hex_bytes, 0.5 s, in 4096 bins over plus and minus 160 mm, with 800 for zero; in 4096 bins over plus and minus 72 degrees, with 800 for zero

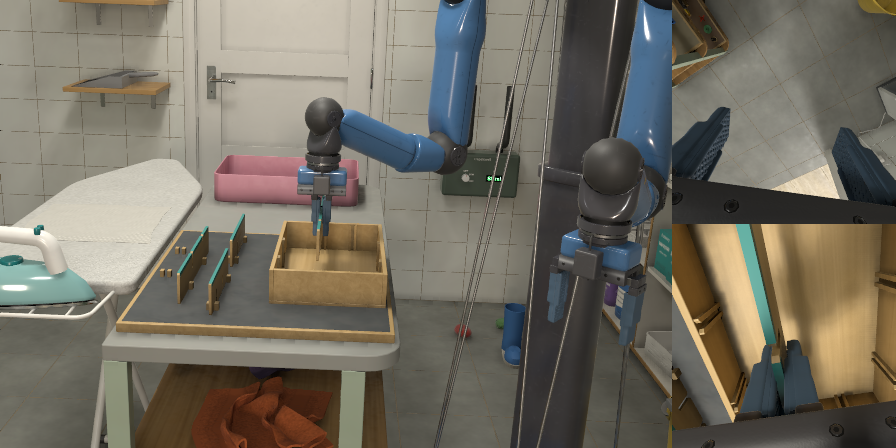R -14 467 1511, 0 100 -4, 100 0 -2, 9. L 370 437 1015, 0 100 0, 73 0 -68, 94. Base. Camera 585, 1 29 96, 100 -4 0

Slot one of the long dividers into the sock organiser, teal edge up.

8328068AD805804800FF0800800800800800800000800800800
